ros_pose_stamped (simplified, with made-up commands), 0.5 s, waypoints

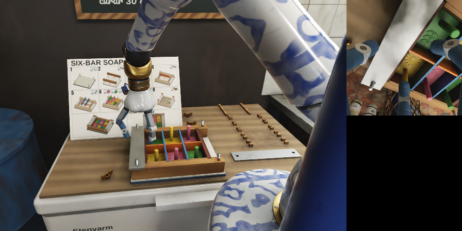R 424 321 961, 0 1 -100, 2 -100 -1, 76, tips 0 -46 146, 40 23 147, -40 23 147. Base. Camera -184 301 1336, 88 -11 -46, -12 -99 1
pose: {position: {x: 0.4245, y: 0.3213, z: 0.9611}, orientation: {x: -1.000, y: -0.009, z: 0.000, w: 0.003}}
gripper: {position: 0.0758}
thumb: {thumb_x: 0.0000, thumb_y: -0.0455, thumb_z: 0.1464}
index: {index_x: 0.0397, index_y: 0.0230, index_z: 0.1465}
middle: {middle_x: -0.0401, middle_y: 0.0231, middle_z: 0.1466}
base: {forward: 0.0000, left: 0.0000, turn_left: 0.000}

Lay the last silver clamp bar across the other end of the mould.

pose: {position: {x: 0.4169, y: 0.1690, z: 0.9721}, orientation: {x: -0.957, y: -0.289, z: 0.000, w: -0.001}}
gripper: {position: 0.0760}
thumb: {thumb_x: 0.0000, thumb_y: -0.0457, thumb_z: 0.1465}
index: {index_x: 0.0399, index_y: 0.0230, index_z: 0.1467}
middle: {middle_x: -0.0405, middle_y: 0.0230, middle_z: 0.1471}
base: {forward: -0.0001, left: 0.0001, turn_left: 0.000}
